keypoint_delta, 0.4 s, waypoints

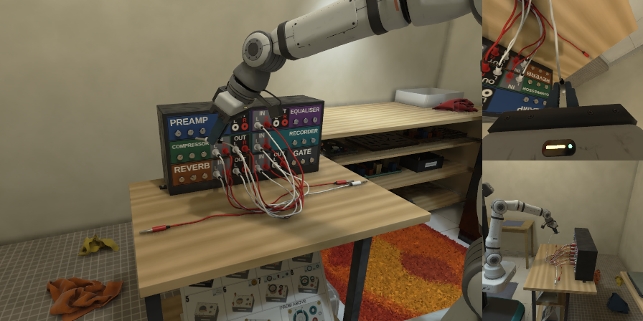R -62 202 692, -49 84 23, -42 1 -91, 11. Base. Camera 422, 0 35 94, 100 1 0

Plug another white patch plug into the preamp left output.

R543502563539501530534501561
